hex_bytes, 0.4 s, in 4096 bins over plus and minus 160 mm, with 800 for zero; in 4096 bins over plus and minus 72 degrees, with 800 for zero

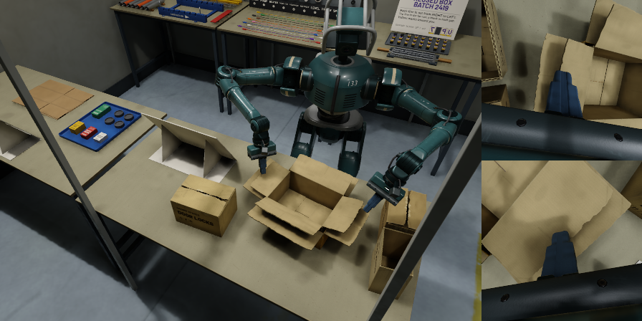R 52 1011 995, 5 96 -27, -94 -5 -34, 0. L 398 928 718, -47 87 -15, -73 -29 62, 0. Base. Camera 1170, -3 69 72, 100 4 0

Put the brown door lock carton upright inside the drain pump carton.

8959095A87C88B1AC7FF0800800800800800800FF7800800800
